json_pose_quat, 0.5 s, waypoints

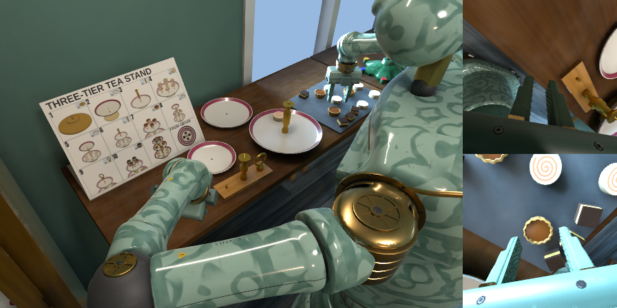R 334 -545 76, 0 0 -100, -84 -55 0, 51. L 442 142 85, 14 -39 -91, 31 -85 42, 18. Base. Camera 87 555 752, 41 -62 -67, -84 -55 0
{"right": {"position": [0.334, -0.545, 0.076], "rotation": [0.002, -0.880, 0.475, 0.001], "gripper": 0.051}, "left": {"position": [0.442, 0.142, 0.085], "rotation": [0.211, 0.962, 0.171, 0.034], "gripper": 0.018}, "base": [0.000, 0.000, 0.000]}

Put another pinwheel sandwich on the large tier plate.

{"right": {"position": [0.258, -0.645, 0.057], "rotation": [-0.002, -0.920, 0.392, 0.002]}, "left": {"position": [0.442, 0.142, 0.086]}}
